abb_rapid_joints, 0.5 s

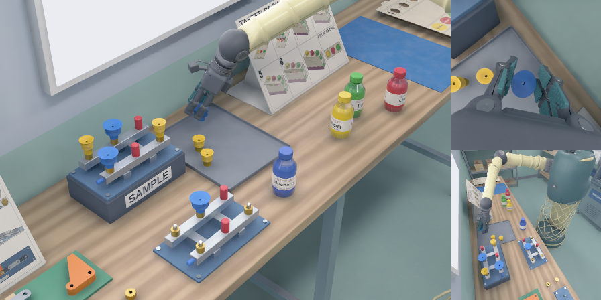R joints 105 23 56 77 91 44 41, 991 -79 895, 45 12 -88, 26 -96 0, 42. Torso joints 624. Camera 267 1372 1996, 32 -72 -61, -92 -40 0
MoveAbsJ [104.8,23.3,55.9,77.0,91.4,44.2,41.3], vmax, fine, tool0;
g_MoveTo 42.3;
Set_torso [623.7];

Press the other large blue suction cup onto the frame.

MoveAbsJ [107.3,19.3,56.8,81.9,90.1,45.0,46.2], vmax, fine, tool0;
g_MoveTo 41.1;
